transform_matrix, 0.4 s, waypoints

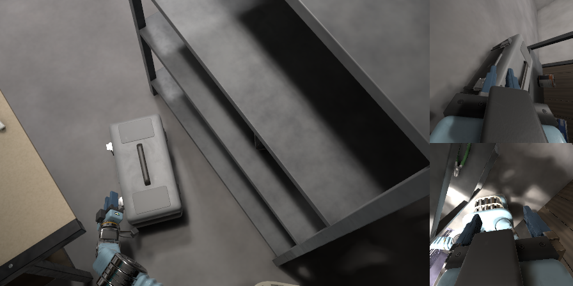R 424 -202 839, 0 0 -100, 0 -100 0, 94. L 449 700 214, 84 27 -47, 54 -51 67, 24. Camera 163 321 1743, 34 3 -94, 17 -98 3
right matrix: 1.000 -0.001 -0.002 0.424 -0.001 -1.000 -0.001 -0.202 -0.002 0.001 -1.000 0.839; gripper: 0.094
left matrix: 0.062 0.538 0.841 0.449 0.819 -0.509 0.266 0.700 0.571 0.672 -0.472 0.214; gripper: 0.024

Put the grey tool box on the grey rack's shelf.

right matrix: 1.000 -0.001 -0.001 0.424 -0.001 -1.000 0.001 -0.202 -0.001 -0.001 -1.000 0.839
left matrix: 0.259 0.498 0.827 0.497 0.558 -0.776 0.293 0.664 0.788 0.386 -0.479 0.241; gripper: 0.042
